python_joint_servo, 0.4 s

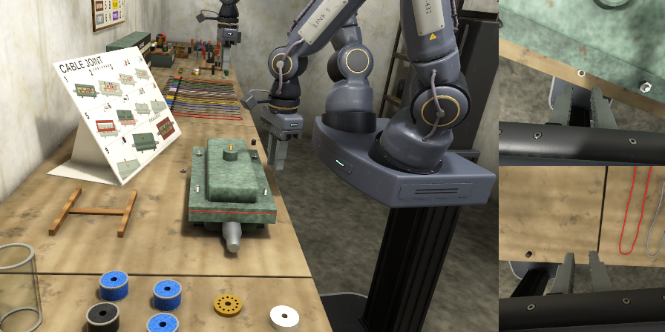R joints 7 13 -22 96 -14 63 -23, 392 -434 219, 0 0 -100, 0 -100 0, 18. L joints -28 33 -11 121 -23 35 48, 365 105 93, 0 0 -100, 17 -98 0, 23. Torso joints 587. Base. Camera 655 908 427, -25 -89 -38, -97 24 9
right.servo_j([0.124, 0.225, -0.393, 1.674, -0.250, 1.100, -0.401])
right.gripper.move(0.018)
left.servo_j([-0.490, 0.582, -0.196, 2.113, -0.401, 0.605, 0.842])
left.gripper.move(0.023)
torso.move(0.587)
base.move(0.000, 0.000, 0.000)

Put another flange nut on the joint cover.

left.servo_j([-0.449, 0.635, -0.170, 2.120, -0.458, 0.549, 0.725])
